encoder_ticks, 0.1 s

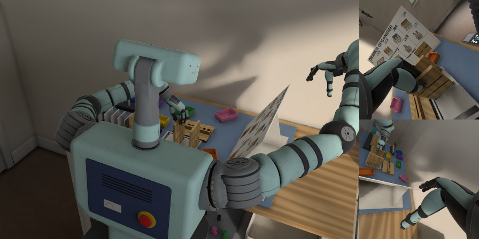R joints 85 60 -30 52 130 -110 -3, 621 -340 1181, 5 7 -100, 64 77 9, 81, tips 13 -10 103, 18 89 104, 3 90 105. L joints 60 46 -41 79 122 -86 -31, 554 145 923, 5 -6 -100, -3 100 -6, 5, tips 12 -31 105, 17 -48 105, 4 -49 105. Torso joints 246. Base. Camera -564 -361 1799, 75 34 -58, 42 -91 2
3015,2736,1710,2635,3532,794,2015,81,13,-10,103,18,89,104,3,90,105,2731,2569,1587,2944,3436,1068,1690,5,12,-31,105,17,-48,105,4,-49,105,246,0,0,2048

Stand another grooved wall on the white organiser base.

3015,2736,1710,2635,3532,794,2015,81,13,-10,103,18,89,104,3,89,105,2728,2569,1589,2944,3432,1073,1688,0,13,-45,100,17,-39,102,4,-45,103,246,0,0,2048
